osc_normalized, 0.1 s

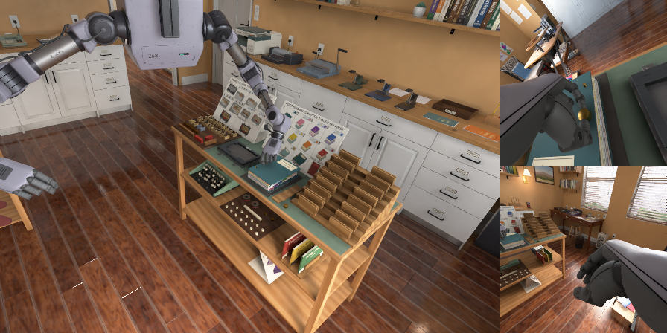R 420 -479 307, -19 49 -85, 81 57 15, 14, tips 15 32 125, 22 62 125, 5 61 126, -11 40 66, -27 37 60. L 268 403 53, 1 1 -100, -51 86 0, 8, tips 15 -30 108, 22 -61 109, 5 -45 63, -12 -42 56, -28 -39 51. Base. Camera 1247 -357 867, -68 46 -56, 51 86 8

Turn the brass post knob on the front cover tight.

[0.000, 0.000, 0.000, 0.000, 0.000, 0.000, 0.71, 0.000, 0.000, 0.000, 0.000, 0.000, 0.000, 0.000, 0.000, 0.000, 0.000, 0.000, 0.000, 0.000, 0.000, 0.000, 0.001, -0.005, 0.000, 0.001, -0.002, -0.146, 1.00, -0.005, 0.039, 0.029, 0.006, -0.048, 0.032, 0.000, 0.000, 0.000, 0.000, 0.000, 0.000, 0.000, 0.000, 0.000, 0.000, 0.000, 0.000]
